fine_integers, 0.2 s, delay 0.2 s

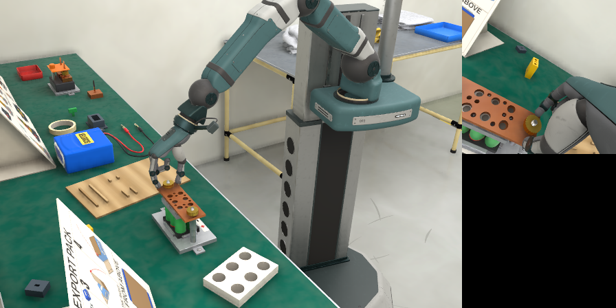R 255 -644 106, 17 1 -99, 4 -100 0, 22, tips 11 22 124, 15 74 125, 7 44 67. Base. Camera 1330 -845 776, -83 28 -48, 32 95 1
25467,-64427,10567,-31277,-653,-2618,2197,1148,2165,12401,1539,7373,12548,679,4352,6677,0,0,0

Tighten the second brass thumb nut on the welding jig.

25449,-64444,11483,-31275,-719,-2525,2450,1526,1933,12399,1545,7449,12547,579,4351,7370,-3,0,-3
